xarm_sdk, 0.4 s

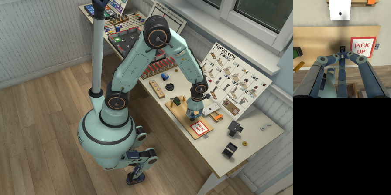R 346 -157 804, 3 -5 -100, -40 -92 4, 1, tips 0 -8 147, 8 4 147, -7 4 147. Base. Camera -189 -667 1734, 28 60 -75, 91 -41 2
arm.set_servo_cartesian([346.2, -156.9, 804.4, 177.9, -2.7, -23.6])
arm.set_gripper_position(5)
arm.move_thumb(0.0, -7.8, 146.7)
arm.move_index(8.3, 4.3, 147.0)
arm.move_middle(-7.2, 3.7, 146.7)
base.move(0.0, 0.0, 0.0)

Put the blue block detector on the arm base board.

arm.set_servo_cartesian([346.8, -159.5, 802.8, 178.2, -1.4, -24.9])
arm.set_gripper_position(0)
arm.move_thumb(1.0, 4.4, 140.0)
arm.move_index(-3.0, -7.4, 138.8)
arm.move_middle(-0.2, -2.1, 142.4)
base.move(0.0, 0.1, 0.0)
